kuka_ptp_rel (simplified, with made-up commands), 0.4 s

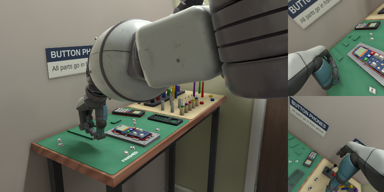R joints 84 25 -35 118 33 -115 47, 711 -82 1058, 0 0 -100, 100 0 0, 119, tips 21 -14 152, 30 130 154, 6 130 155. L joints 102 72 -88 107 65 -44 26, 725 376 835, -1 0 -100, -95 31 1, 0, tips 24 -44 134, 27 -71 136, 9 -56 78. Torso joints 408. Camera 253 901 1146, 47 -84 -25, -87 -49 -1

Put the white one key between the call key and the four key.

R: PTP_REL {A1 -0.03, A2 0.02, A3 0.01, A4 -0.04, A5 0.00, A6 0.05, A7 -0.02}
L: PTP_REL {A1 -2.88, A2 -3.57, A3 2.92, A4 8.28, A5 -20.07, A6 -21.38, A7 40.97}
